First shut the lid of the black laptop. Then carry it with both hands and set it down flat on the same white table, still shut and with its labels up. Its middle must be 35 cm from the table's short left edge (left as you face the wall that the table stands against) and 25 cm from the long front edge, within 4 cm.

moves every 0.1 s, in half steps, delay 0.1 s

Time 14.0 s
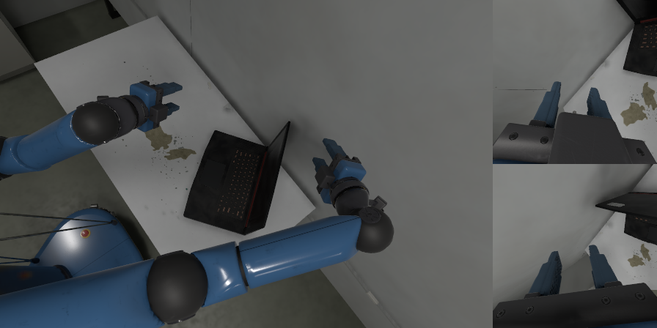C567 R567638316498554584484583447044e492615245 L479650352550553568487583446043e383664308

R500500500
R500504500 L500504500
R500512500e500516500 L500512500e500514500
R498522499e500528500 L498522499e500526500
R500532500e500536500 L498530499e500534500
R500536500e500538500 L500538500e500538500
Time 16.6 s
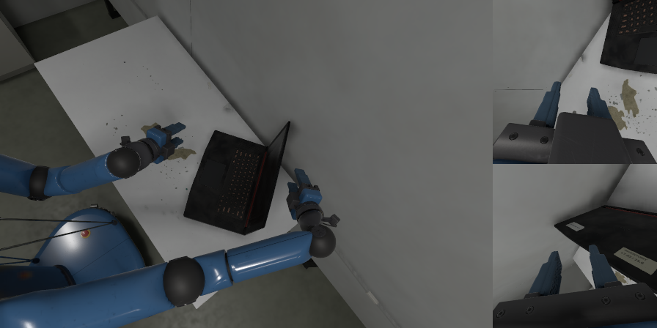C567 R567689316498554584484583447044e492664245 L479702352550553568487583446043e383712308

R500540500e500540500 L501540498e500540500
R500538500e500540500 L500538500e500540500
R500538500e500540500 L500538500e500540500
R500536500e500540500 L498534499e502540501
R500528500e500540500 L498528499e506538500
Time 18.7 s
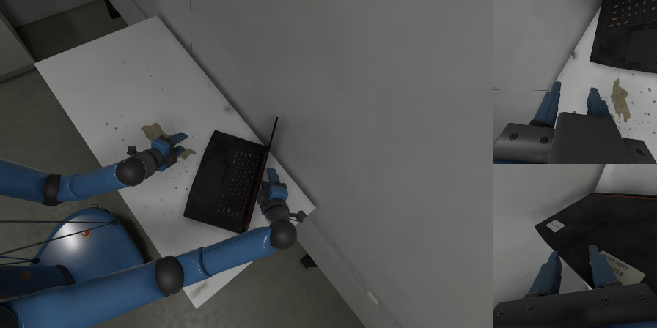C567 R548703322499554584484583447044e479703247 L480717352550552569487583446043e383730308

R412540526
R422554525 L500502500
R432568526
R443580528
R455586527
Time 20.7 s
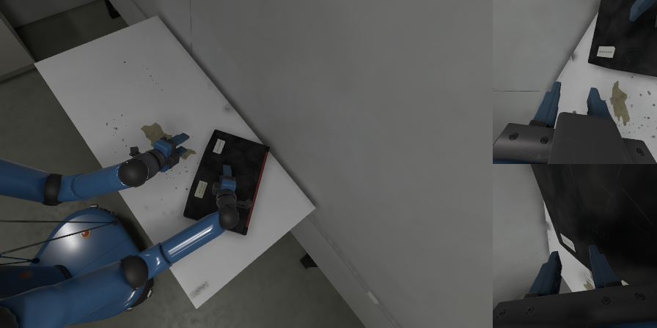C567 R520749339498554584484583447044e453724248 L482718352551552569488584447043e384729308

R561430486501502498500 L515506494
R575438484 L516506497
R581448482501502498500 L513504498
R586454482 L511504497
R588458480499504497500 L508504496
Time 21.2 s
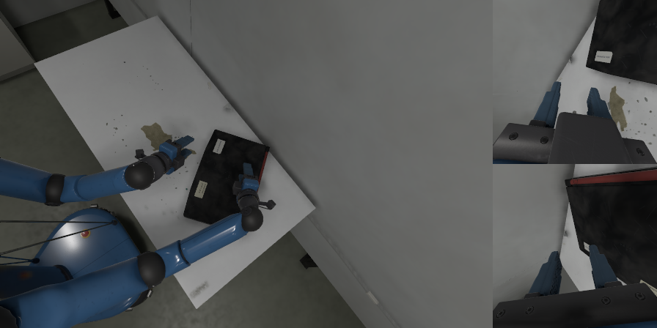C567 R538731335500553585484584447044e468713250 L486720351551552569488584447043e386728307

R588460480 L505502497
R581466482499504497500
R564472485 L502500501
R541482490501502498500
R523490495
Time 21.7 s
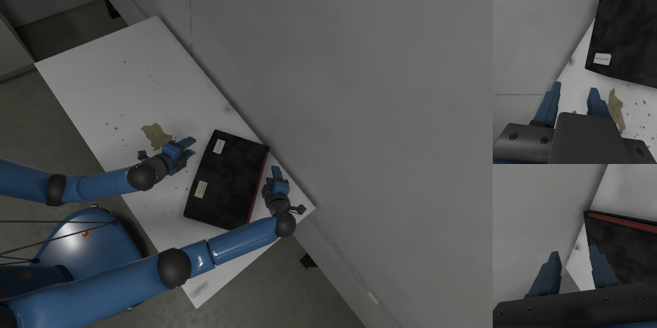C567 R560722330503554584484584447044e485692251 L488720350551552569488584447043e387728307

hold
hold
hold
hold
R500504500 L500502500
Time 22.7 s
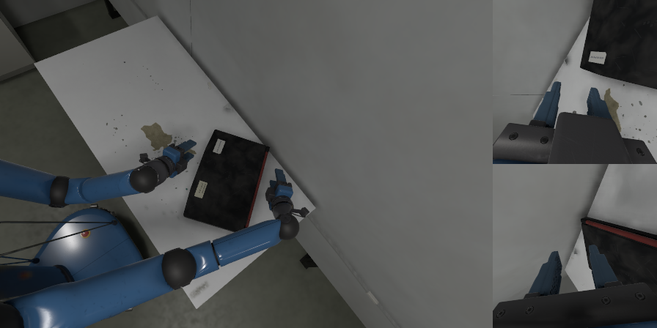C567 R563728330504553584484584448044e487694251 L488727350551552569488584447043e387733307

R500548500e500542500 L500546500e498542499
R500538500e500542500 L498538499e500540500
R500538500e498542499 L498538499e500540500
R498542499e498544499 L501542498e500540500
R500540500e498542499 L501540498e502540501
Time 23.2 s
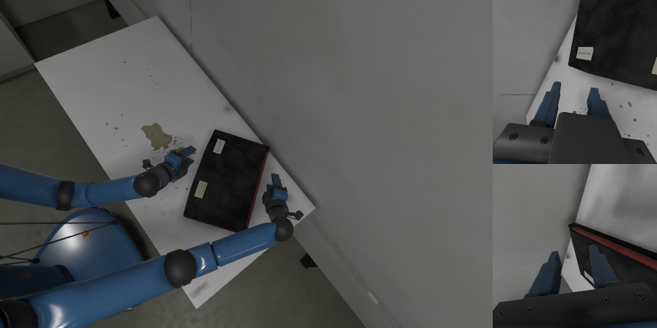C567 R563741330504553584484584448044e487705251 L487740350551552569488584447043e387745307

R500540500e500542500 L500540500e500542500
R500540500e500542500 L500538500e500540500
R500534500e498542499 L500534500e502540501
R500524500e498540499 L500524500e506534500
L500510500
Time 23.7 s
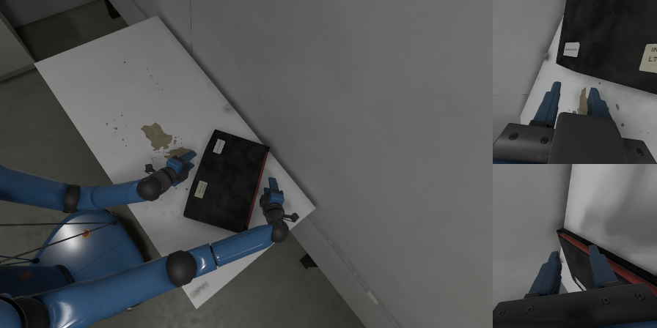C567 R563751330504553584484584448044e487717251 L488751350551552569488584447043e387757307

hold
hold
hold
hold
R498510499 L500510500
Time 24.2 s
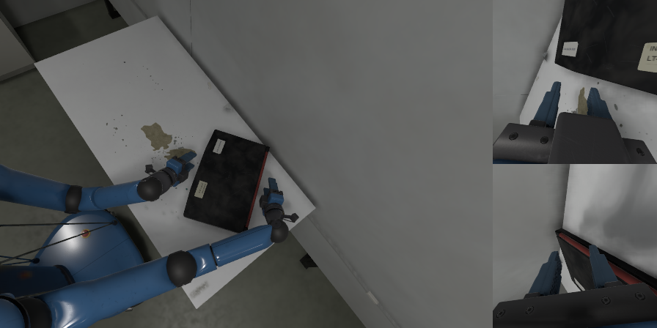C567 R563752330504553584484584448044e487719251 L488751350551551569488584447043e387759307

R496518501 L500520500
R493528502 L502528501
R491532501 L502532501
R493530502499502502500 L502530501499500502500
R493524502 L503524499
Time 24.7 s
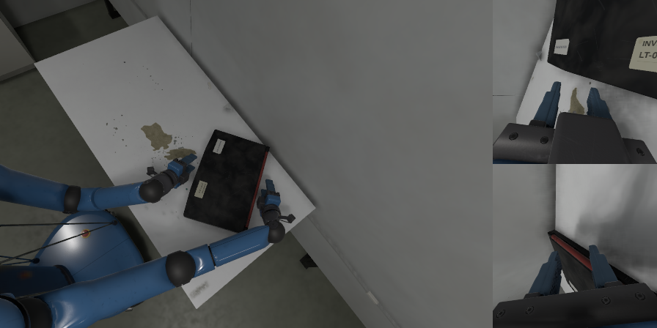C567 R562758330504554584484584448044e486721251 L488758350551552569488584447043e385760307

R489518503 L507518498
R484512503 L512514495500502500500
R480510508499498502500 L517508493499502497500
R477510512500496506500 L521506492497504495500
R476504515503494509500 L523500493498504493500
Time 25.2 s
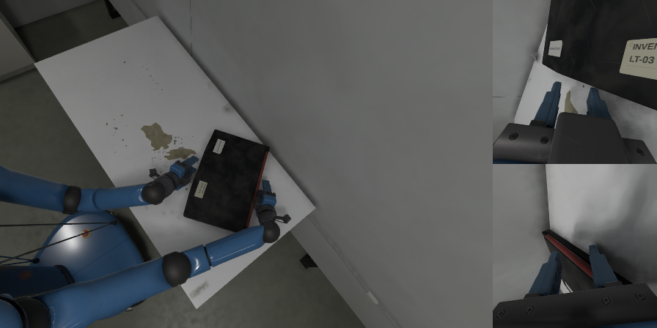C567 R559761330505554584484584448043e483726251 L490761349551552569487584447042e386760307

R474496517503494511500 L520490492499504491500
R471486518503494509500 L520480492
R472478516 L521468492497506489500
R474464515503494509497 L520456492
R474450515 L518442491500504487497
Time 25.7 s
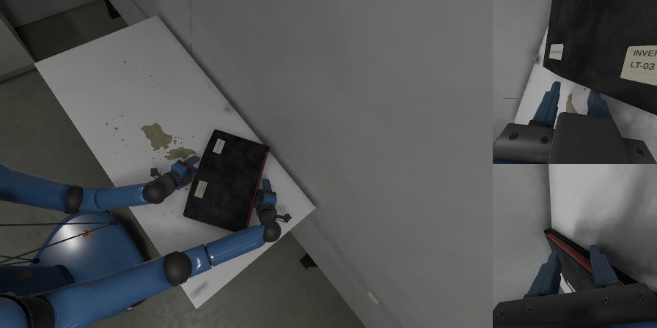C567 R559759331504554584484584447045e482727251 L491759350551552568487583446044e386760307

R472452514 L516442490
R473464512 L516454489
R473476512
L518476489
hold
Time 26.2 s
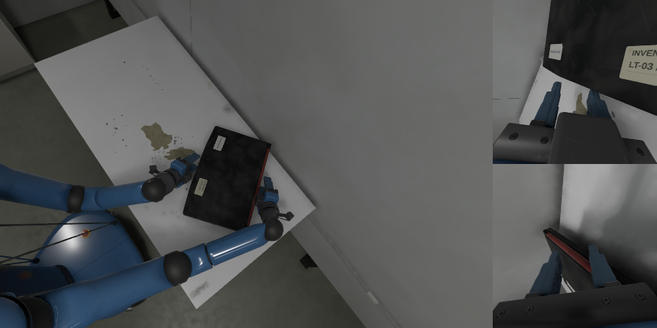C567 R559753331504554584484583447042e483726251 L491753350551552569486584447042e389758307

hold
hold
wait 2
R467486519 L511478493
R457484524 L500478500
R441482533 L486474510
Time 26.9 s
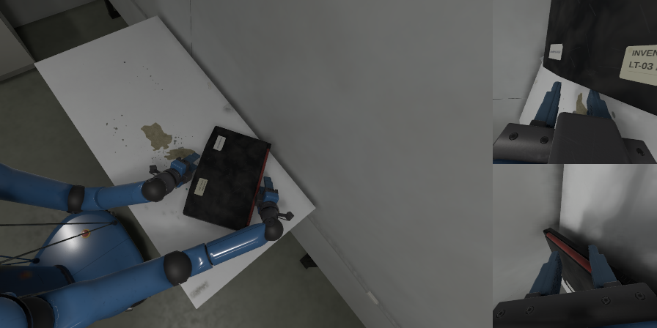C567 R559753331504554584484583447042e482727251 L491753350551552569486584447042e389758307

R428480542 L472472520
R414476552 L459468529
R403472559 L448466538
R397472563507494511500 L444464543
R397474565 L442468542
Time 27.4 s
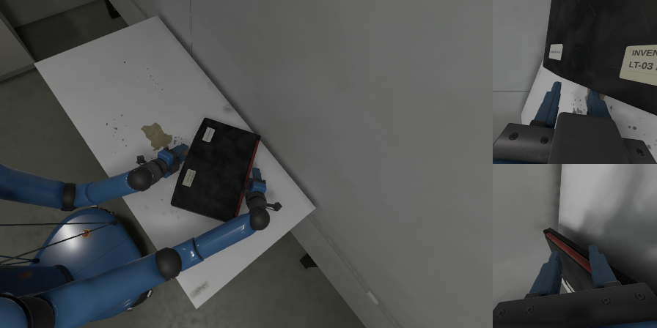C567 R546750340504554584484583447042e474736254 L477751359551552568486584447042e380762310

R397478565 L444474543
R397482565507496511500 L443478545
R397484565 L445480547
R396486567 L445480547500506487500
R398484568 L445480545
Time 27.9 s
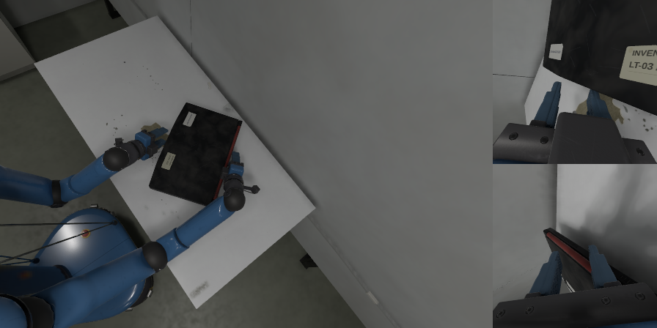C567 R525749354504554584484583447042e462744260 L457749374551552568486583447042e367767313

R398484568 L445480545
R398484568 L447482548
R398484568 L448482550
R398482568 L448482550
R398482568506496513500 L448480550
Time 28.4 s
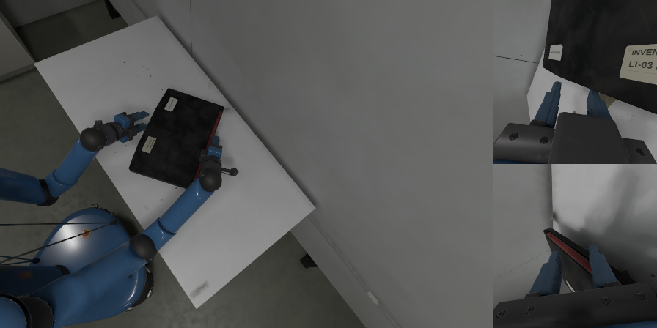C567 R505749370504554584484583447042e452747266 L437749390552552568485583447042e356769314

R398482568 L448480550
R400482568 L450480551
R399482570 L452482552
R399482570 L451482553
R399480570508494513500 L453480554502506488500
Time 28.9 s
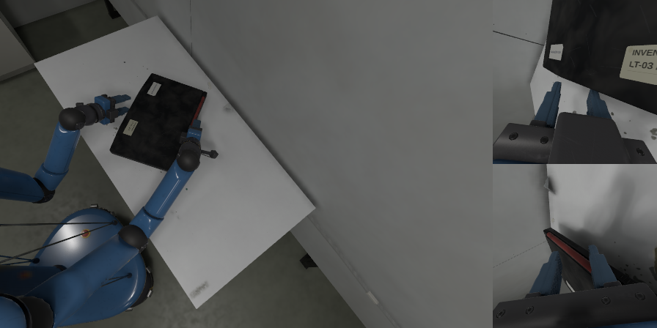C567 R486749386504554584483583447042e444746274 L418749406552552567486583447042e352769317

R401480571 L453482554
R401478571 L453484554
R401478571 L455482555500504487500
R401482571 L457484555
R403484571506498513500 L457490555
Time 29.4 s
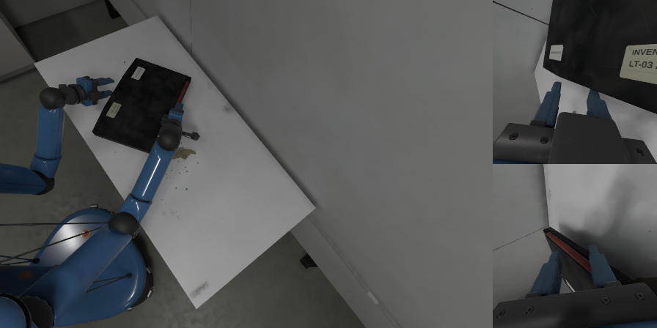C567 R468749404503554584483583448042e436741283 L400748424553552567485584447042e349768325

R406496568 L460504552
R412510562 L467516548
R428520546 L483526532
R446520529 L500528513
R460510514 L513518498
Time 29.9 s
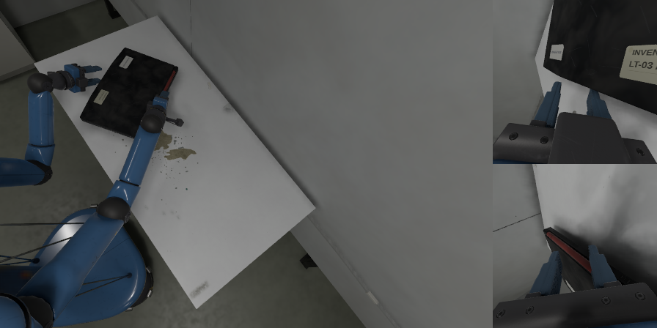C567 R453756419504554584482583448042e430733292 L385755440553551567486584447042e346766332

R466496508 L520504492
R468490507 L520494490
L522490490
R470492509
hold
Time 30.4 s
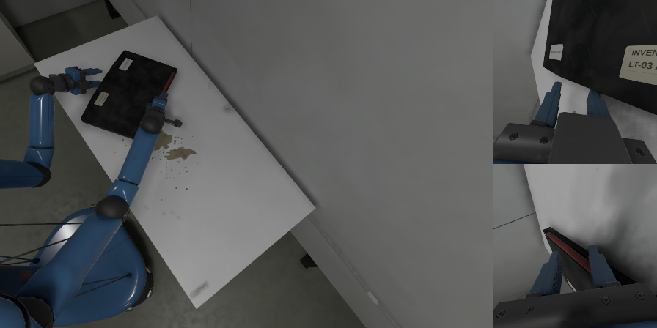C567 R452760420503553585482584449042e429732293 L384760441553551568486584448042e346767330

hold
R470496507 L522492490
R473500506504498508500 L520496492498504493500
R477506505500498506500 L515502492497504495500
R482512503498498506500 L510508495495504496500
R494512498499498504500 L501508498496502499500
R506508496499498502503 L489504501498500499500
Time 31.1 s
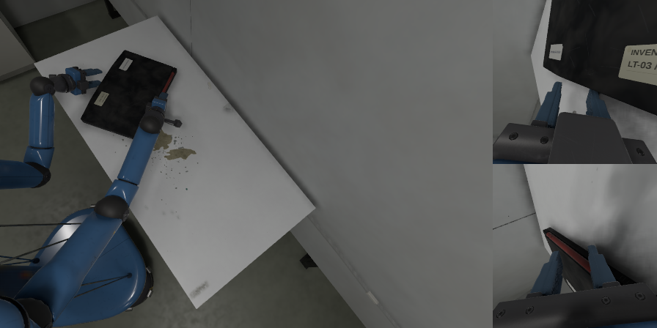C567 R452760420504553585482584448040e429731293 L384760441553551568485584448040e346767330

R518492485497500501500 L474488502
R526472477 L465464499
R524444472 L463444490
R517432466 L464432482
R517428461 L463426477
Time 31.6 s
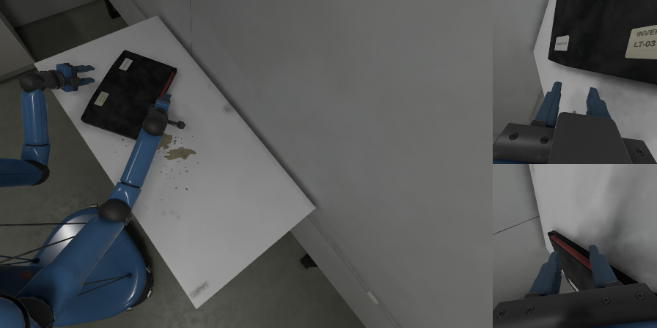C567 R456755416504554584482583447043e431735290 L377754440553552567485584447041e344766332

R514428463 L465428478
R509442471 L473444485
R507462484 L482462490
R504482493 L491480495
L498494499
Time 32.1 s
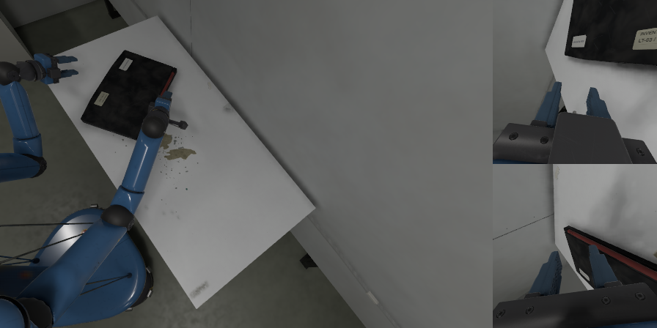C567 R459739407504554584482583447043e433737288 L369738435553552567486584447041e341764339

hold
hold
hold
hold
hold
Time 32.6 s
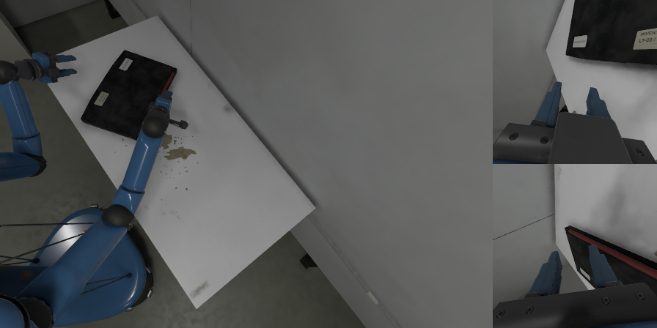C567 R460738407504554584482583447043e433737288 L368737435553552567485584447041e341764339

hold
hold
hold
hold
hold
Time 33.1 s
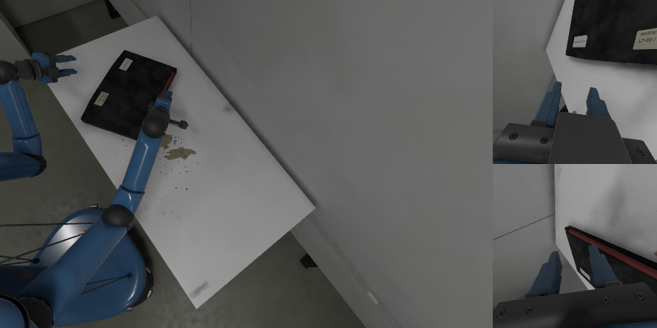C567 R459738407504554584482583447043e433737288 L368737435553552567485584447041e341764339

done
